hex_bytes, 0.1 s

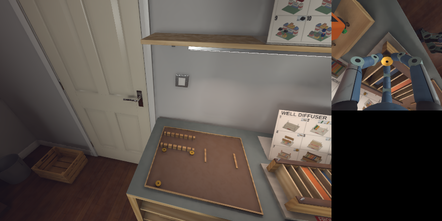R 807 576 171, 0 100 0, -99 0 -11, 22, tips 0 -19 146, 17 9 146, -16 10 146. Base. Camera 1574, 0 60 80, 100 0 0

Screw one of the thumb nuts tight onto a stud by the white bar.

7FE80081D800800800F36800800800800800800800800800800800800
